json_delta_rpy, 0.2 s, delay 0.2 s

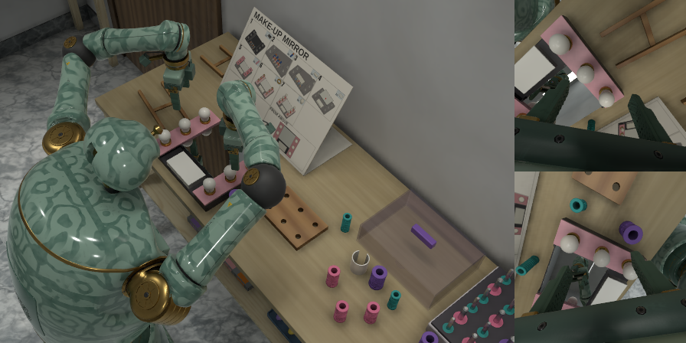R 510 57 160, 1 0 -100, -71 -70 -1, 80. L 486 325 160, 0 0 -100, 71 71 0, 80. Base. Camera -25 -841 1438, 34 51 -79, 84 -55 0

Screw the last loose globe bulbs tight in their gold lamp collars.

{"right": {"position": {"x": -1.7, "y": -1.3, "z": 2.8}}, "left": {"position": {"x": -2.2, "y": 0.4, "z": 2.8}}}
